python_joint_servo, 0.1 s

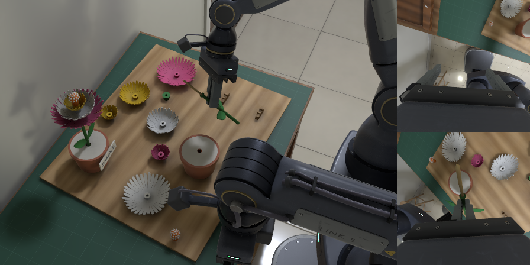R joints 13 26 19 96 -5 58 -29, 478 -155 185, 2 40 -91, 58 -75 -32, 7. L joints 0 -4 8 93 -19 94 7, 346 280 365, 0 0 -100, 0 -100 0, 110. Torso joints 503. Base. Camera 333 591 1087, 14 -58 -80, -97 -23 0
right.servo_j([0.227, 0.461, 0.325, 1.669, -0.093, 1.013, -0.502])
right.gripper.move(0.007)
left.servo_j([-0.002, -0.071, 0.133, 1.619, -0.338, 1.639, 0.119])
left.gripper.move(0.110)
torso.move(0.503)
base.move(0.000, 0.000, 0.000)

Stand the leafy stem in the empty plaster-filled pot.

right.servo_j([0.273, 0.445, 0.394, 1.714, -0.036, 0.916, -0.648])
right.gripper.move(0.004)
